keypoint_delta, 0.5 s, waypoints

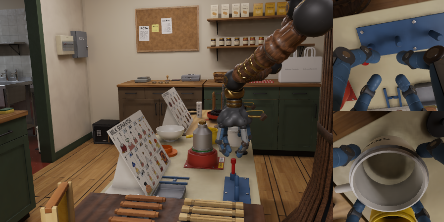R 375 466 1779, 0 100 0, -99 0 -14, 131, tips 0 -74 179, 75 -1 179, 0 76 179, -75 -1 179. L 257 405 1221, 1 100 0, 40 0 -92, 46, tips 0 33 179, 33 0 179, 0 -33 179, -33 0 178. Base. Camera 1337, -1 19 98, 100 3 0

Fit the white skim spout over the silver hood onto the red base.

R490400481485500496515500500t500518498i470501496m500470496r529502496 L500500500501500495498500503t500501499i500500500m500500500r501499500 B500500500
